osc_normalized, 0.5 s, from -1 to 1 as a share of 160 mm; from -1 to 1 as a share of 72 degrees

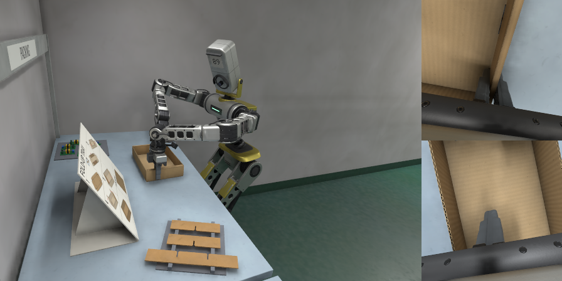R 450 47 37, 19 40 -90, 98 -7 18, 0. L 527 203 22, 0 0 -100, 7 100 0, 8. Base. Camera 901 1179 615, -51 -78 -36, -85 52 9

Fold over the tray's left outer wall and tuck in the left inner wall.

[-0.017, 0.653, 0.233, -0.124, -0.085, -0.031, 1.00, 0.001, 0.003, -0.004, 0.000, 0.000, 0.000, 1.00, 0.000, 0.000, 0.000]
